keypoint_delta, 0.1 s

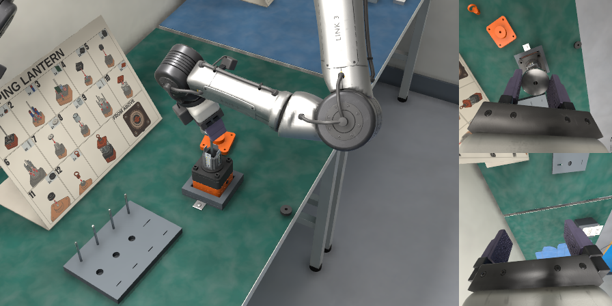R -445 687 726, 0 100 0, 88 0 -47, 94. L -49 851 954, 29 94 18, 53 0 -85, 46. Base. Camera 1046, -1 70 71, 100 1 0

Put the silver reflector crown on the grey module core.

R500500500 L500506500497500505503500495 B500500500
